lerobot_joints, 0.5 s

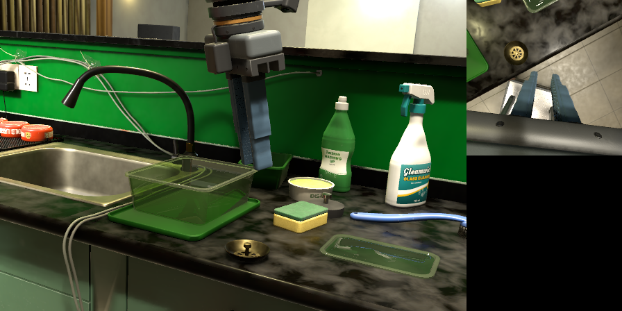R joints -4 4 128 1 36 -6, 505 36 1032, 21 3 -98, 15 -99 1, 25. Torso joints 655. Camera 258 -625 1180, 30 93 -20, 95 -30 6
{"j1.pos": -4.0, "j2.pos": 4.3, "j3.pos": 127.9, "j4.pos": 1.2, "j5.pos": 35.5, "j6.pos": -5.6, "grip.pos": 19, "t1.pos": 654.8}

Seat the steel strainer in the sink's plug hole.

{"j1.pos": -12.3, "j2.pos": 14.2, "j3.pos": 132.6, "j4.pos": 2.2, "j5.pos": 13.5, "j6.pos": -3.5, "grip.pos": 19, "t1.pos": 654.8}
